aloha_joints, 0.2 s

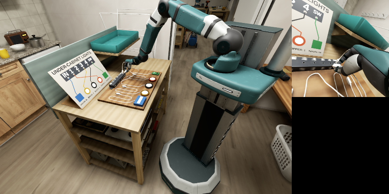R joints 79 63 92 -30 18, 216 -659 109, 25 -28 -93, -7 -96 27, 1, tips 16 36 124, 16 60 126, 7 44 64. Torso joints 822. Base. Camera 696 269 644, -46 -63 -62, -80 60 -2
[1.375, 1.105, 1.605, -0.523, 0.321, 0.01, 0.016, 0.036, 0.124, 0.016, 0.060, 0.126, 0.007, 0.044, 0.064, 0.822, 0.000, 0.000, 0.000]

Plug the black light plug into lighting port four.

[1.367, 1.094, 1.568, -0.441, 0.160, 0.00, 0.017, 0.043, 0.122, 0.017, 0.052, 0.123, 0.007, 0.044, 0.064, 0.822, 0.000, 0.000, 0.000]
